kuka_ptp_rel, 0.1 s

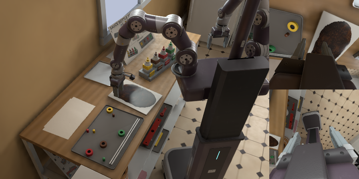R joints -18 11 14 126 0 29 18, 335 -99 262, 0 0 -100, 0 -100 0, 94. L joints 74 32 41 91 2 17 -17, 162 531 98, 1 -1 -100, 85 -52 1, 52. Torso joints 878. Base. Camera -969 575 1165, 73 -9 -68, -12 -99 0

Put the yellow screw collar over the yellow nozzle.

L: PTP_REL {A1 3.03, A2 3.45, A3 -1.17, A4 -3.53, A5 0.11, A6 1.33, A7 -0.74}
